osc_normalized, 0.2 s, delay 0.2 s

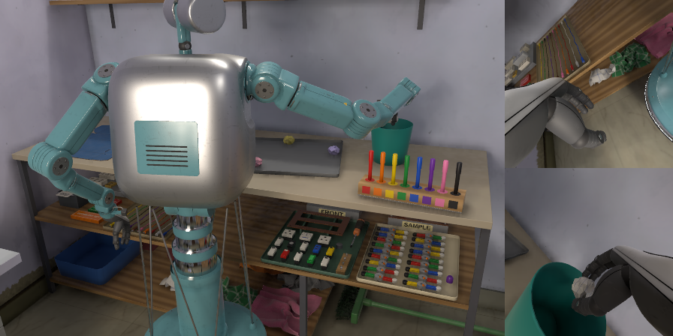R 537 -640 935, 37 2 -93, 93 4 37, 41, tips 15 17 124, 24 72 125, 7 74 125. L 111 323 564, -26 0 -97, -97 0 26, 46, tips 15 -16 124, 21 -77 125, 4 -77 125. Base. Camera -1258 -467 1456, 91 19 -38, 19 -98 -4

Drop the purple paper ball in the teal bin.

[0.000, 0.000, 0.000, 0.000, 0.000, 0.000, -0.37, 0.000, -0.038, 0.000, 0.000, 0.056, -0.001, -0.001, 0.050, 0.000, 0.000, 0.000, 0.000, 0.000, 0.000, 0.000, 0.03, 0.000, 0.000, 0.000, 0.000, 0.000, 0.000, 0.000, 0.000, 0.000, 0.000, 0.000, 0.000]
